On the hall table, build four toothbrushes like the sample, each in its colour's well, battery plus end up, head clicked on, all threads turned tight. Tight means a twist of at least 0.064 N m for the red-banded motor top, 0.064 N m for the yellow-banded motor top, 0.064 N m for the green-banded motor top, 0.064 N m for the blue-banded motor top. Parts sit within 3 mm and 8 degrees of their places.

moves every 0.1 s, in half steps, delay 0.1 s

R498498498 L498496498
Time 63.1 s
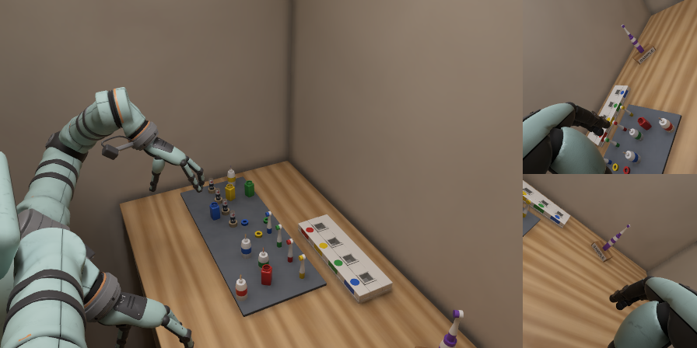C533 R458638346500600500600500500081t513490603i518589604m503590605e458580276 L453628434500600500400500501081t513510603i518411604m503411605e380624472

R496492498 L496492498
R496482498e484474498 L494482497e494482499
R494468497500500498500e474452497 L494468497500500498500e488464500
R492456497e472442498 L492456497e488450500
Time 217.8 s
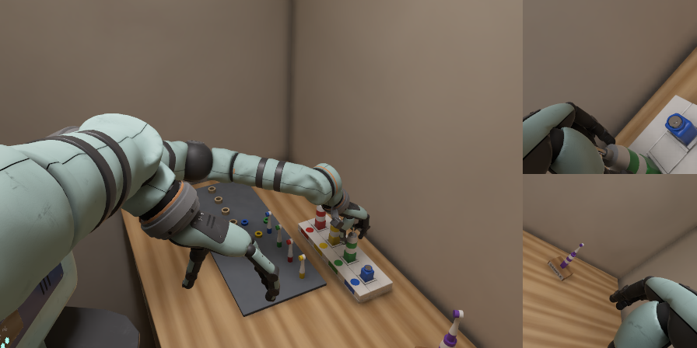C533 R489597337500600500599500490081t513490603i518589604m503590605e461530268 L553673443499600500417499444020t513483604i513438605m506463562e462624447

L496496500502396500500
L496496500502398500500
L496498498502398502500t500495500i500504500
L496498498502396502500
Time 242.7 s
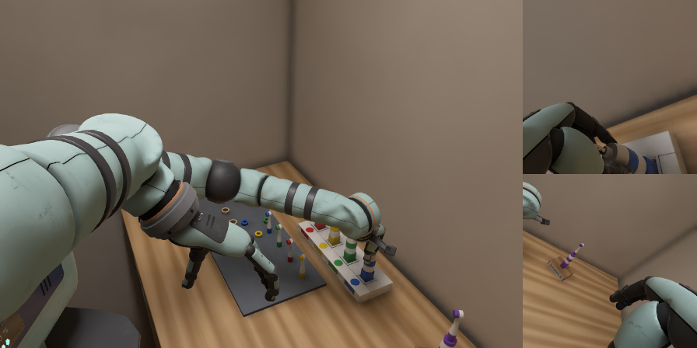C533 R489597338500600500599500490081t513490603i518589604m503590605e461530269 L561673427500600501429500430012t513478604i513443605m505464561e473623437

L498496498500598502500m500500497e466474558
L498496498498598500500t501487497i502512497m500500497
L498494498498596500500
L498496498498596500500m500500497
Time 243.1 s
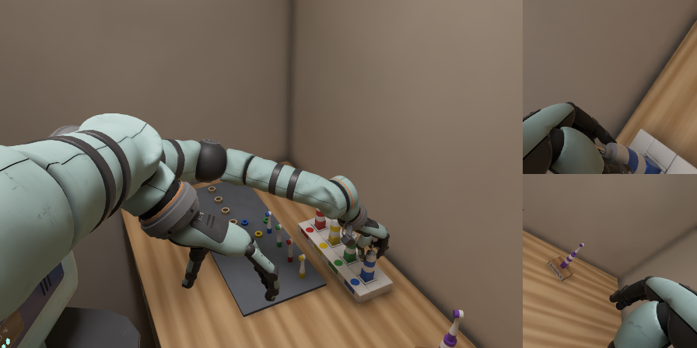C533 R489597337500600500599500490081t513490603i518589604m503590605e461530268 L560673426499600501400499496011t513477604i513443605m505464558e467618448

L498496500498598500500
L500494502498598500500t500491498i501509498
L500494500498596500500t500497499i500503499m500500501
L498496498498590498500t500501500i500499500
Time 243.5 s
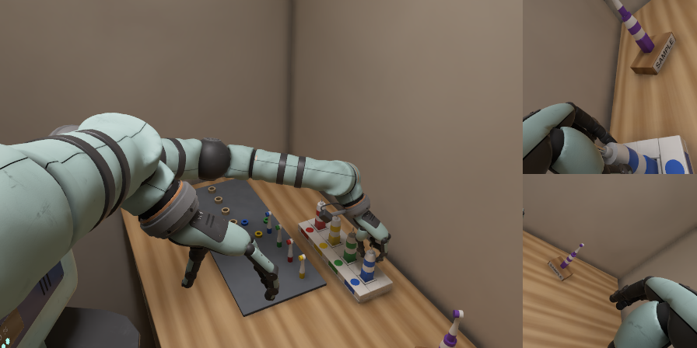C533 R489597338500600500599500490081t513490603i518589604m503590605e461530268 L560673427499600501423499564011t513477604i513443605m505464556e473618442

L497496494498556498500t500501500i500499500
L497494494500514500500t499502500i500498500
L498494500504462500500t499502500i500498500
L498496502504422500500t499504500i500496500
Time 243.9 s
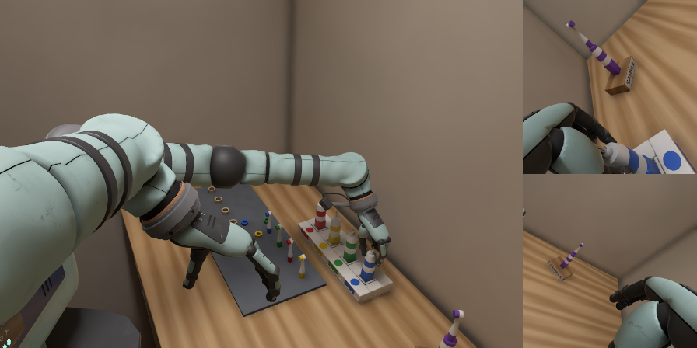C533 R489597337500600500599500490081t513490603i518589604m503590605e461530268 L561673427499600501431499572015t513480605i513441605m505464557e475617440

L494496499500408498500t500504500i500498500m500500501
L494496497498406498500m500500502
L497496496498404498500m500500503
L500496496500404498500t500501500i500499500m500500503
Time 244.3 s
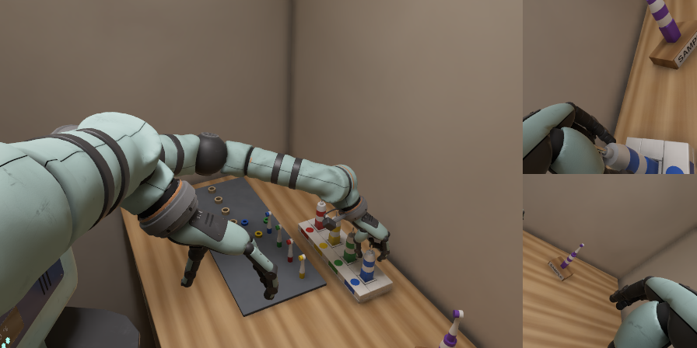C533 R489597338500600500599500490081t513490603i518589604m503590605e461530268 L560673427499600500400499510020t513483605i513439605m505464559e468615449

L500496498500404498500
L498496500500402498500
L498494502500402500500
L498496500502402500500t500497500i500502500m500500502
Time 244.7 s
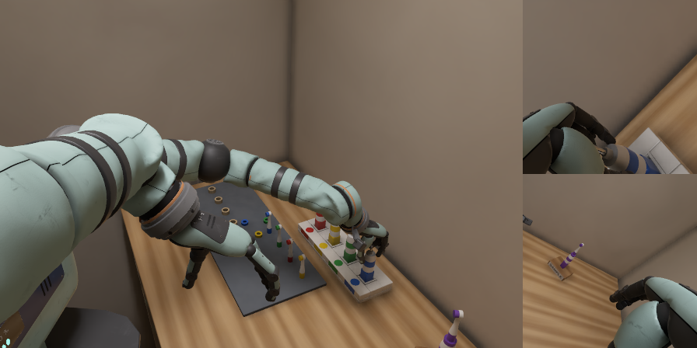C533 R489597337500600500599500490081t513490603i518589604m503590605e461530268 L561673427500600499419499441021t513484605i513438605m505464561e472619442

L496496498502402500500t500495500i500504500
L496496498502410500500t500495500m500500501
L496498498502444502500t500495500i500504500
L494498497502486502500t500496500i500504500
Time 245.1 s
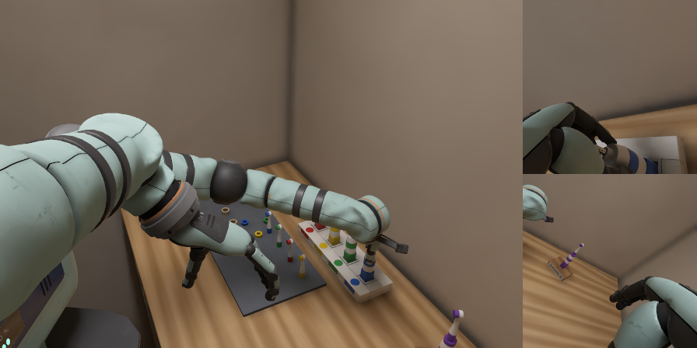C533 R489597337500600500599500490081t513490603i518589604m503590605e461530269 L561673427500600500467500406014t513479605i513441605m505464562e481622427

L496496500500536502500t500498500i500504500
L496496500500576500500t500497499i500503499
L496498500500594500500t500492498i501507498m500500498e456484575
L496498500500598502500t500486496i501512497m500500497
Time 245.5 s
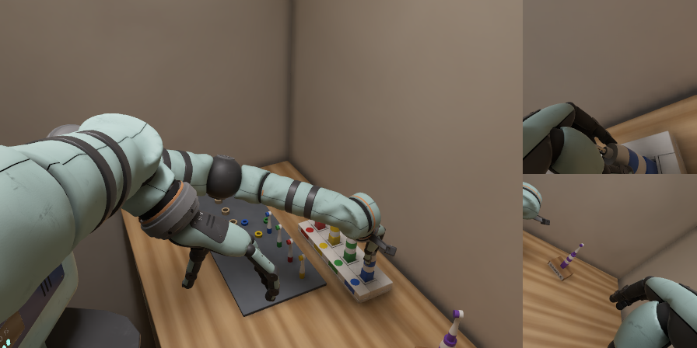C533 R489597338500600500599500490081t513490603i518589604m503590605e461530269 L561673427500600500429500430012t513478604i513443605m505464562e474620439

L498496498500598502500
L499496496498598500500t500486496i502512497m500500497
L498496498498596500500
L498496500498596500500m500500497
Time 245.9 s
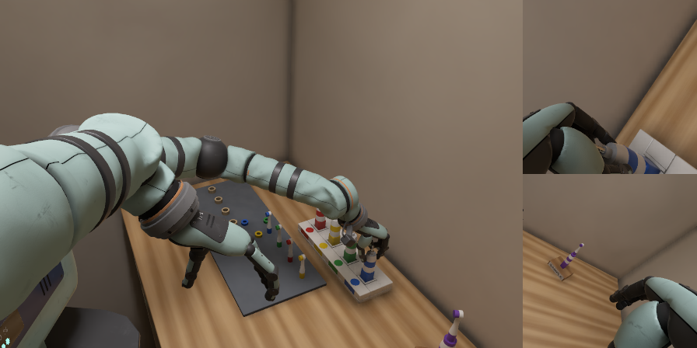C533 R489597337500600500599500490081t513490603i518589604m503590605e461530268 L560673426499600501400499496011t513477604i513443605m505463559e468616448

L498494502498598500500
L500494500498598500500t500490498i501510498
L500496500498596500500t500497499i500503499m500500501
L498496498498588498500t500501500i500499500
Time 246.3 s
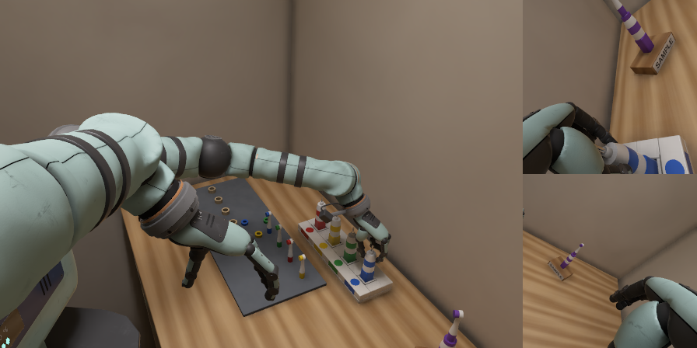C533 R489597338500600500599500490081t513490603i518589604m503590605e461530268 L561673427499600500423499564011t514477604i513443605m505464557e473617442

L497496494500556498500t500501500i500499500
L497496494500520500500t499502500i500498500
L496496500500504500500t499502500i500498500
L496494500t499504500i500496500
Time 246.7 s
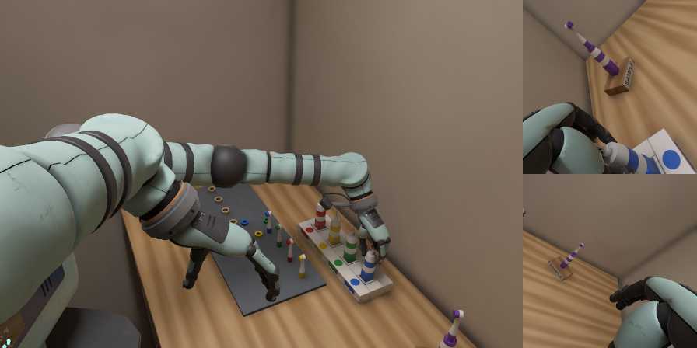C533 R489597337500600500599500490081t513490603i518589604m503590605e461530268 L561673427500600500442500581015t513480604i513441605m505463558e479616436

Lt500503500i500498500
L496496498
Lt500501500m500500501
L498496500502474500500t500501500i500499500m500500502
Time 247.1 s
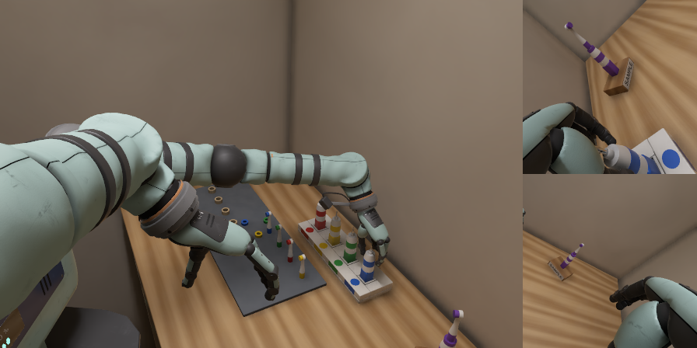C533 R489597338500600500599500490081t513490603i518589604m503590605e461530268 L561673427500600500441500581019t513482604i513439605m505463558e479616436

L498494500502434500500m500500503
L496496500502412498500t500501500m500500503
L494496497500406498500
L494496497498404498500
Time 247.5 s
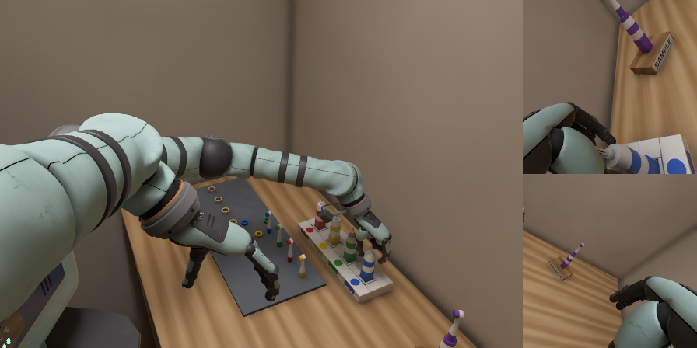C533 R489597338500600500599500490081t513490603i518589604m503590605e461530268 L560673427499600501406498534020t513483604i513438605m505464562e469615448

L499496496498404498500
L500496498500404498500
L500496500500402500500
L500494500500402500500
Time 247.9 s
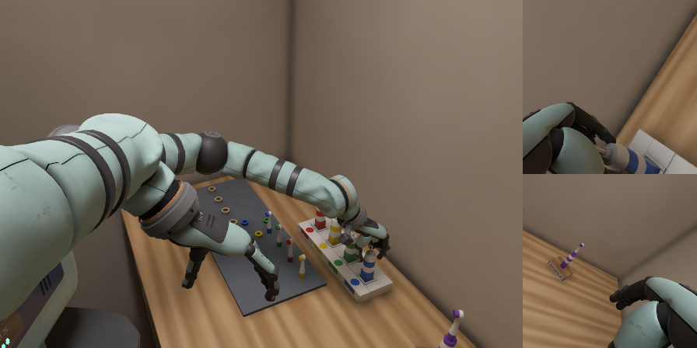C533 R489597337500600500599500490081t513490603i518589604m503590605e461530268 L560673427499600500407499463020t513483604i513438605m505464562e470616446

L498494500502402498500t499499500i499500500
L496496500502402500500t499495500i499505500
L496498500502402500500t500495500e553508416
L496498498502428502500t500495500i500505500
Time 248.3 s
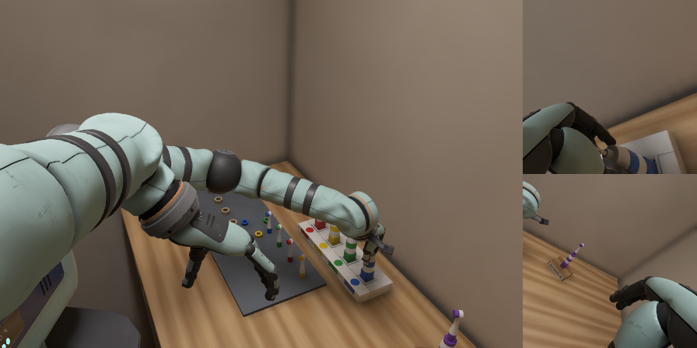C533 R489597338500600500599500490081t513490603i518589604m503590605e461530268 L561673427501600500456500410015t512480604i512441605m505464562e479619432

L494496497502468502500t500496500i500506500
L494496499502518500500t500501500i500502500
L496496500500564500500t501495499i501506499
L496496500500588502500t501489497i502510497m500500498
